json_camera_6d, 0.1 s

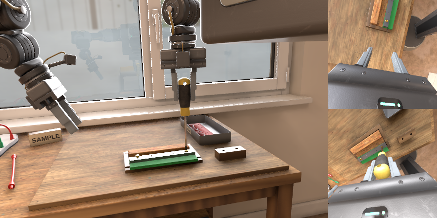R 54 -34 618, 5 97 23, 99 -3 -10, 33. L -221 37 582, 51 81 29, 21 21 -95, 56. Camera 1048, -5 -97 -23
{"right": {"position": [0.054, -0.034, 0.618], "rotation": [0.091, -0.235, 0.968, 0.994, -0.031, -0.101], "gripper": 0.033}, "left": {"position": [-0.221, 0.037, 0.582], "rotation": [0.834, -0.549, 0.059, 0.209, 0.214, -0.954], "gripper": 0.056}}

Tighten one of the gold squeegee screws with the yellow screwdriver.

{"right": {"position": [0.054, -0.030, 0.621], "rotation": [0.457, -0.220, 0.862, 0.888, 0.059, -0.456], "gripper": 0.001}, "left": {"position": [-0.221, 0.037, 0.583], "rotation": [0.833, -0.549, 0.060, 0.210, 0.214, -0.954], "gripper": 0.056}}
